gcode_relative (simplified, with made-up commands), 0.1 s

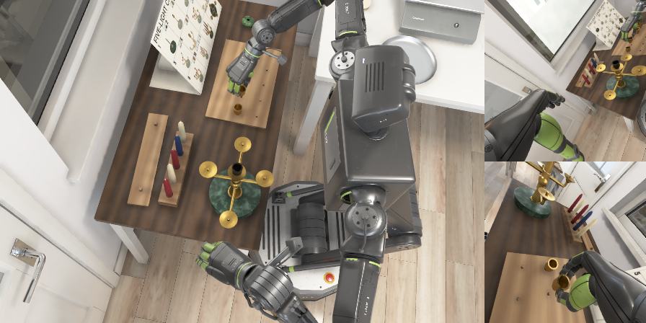R 328 -354 84, 1 -1 -100, 68 73 0, 23, tips 15 27 124, 23 67 125, 6 65 125, -9 40 61, -21 40 55. L 360 323 400, 0 0 -100, -76 64 0, 96, tips 15 12 123, 21 -106 124, 4 -106 125, -13 -107 122, -28 -104 102. Base. Camera 382 533 1448, -4 -41 -91, -100 -1 5

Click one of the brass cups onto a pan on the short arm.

T1 G91 G1 X4.3 Y15.3 Z16.4 A0.0 B0.0 C1.1 S8.0
T1 M100 (thumb) 0.0 2.0 -0.5
T1 M100 (index) 0.0 -1.1 -0.2
T1 M100 (little) -0.4 -0.2 -1.7
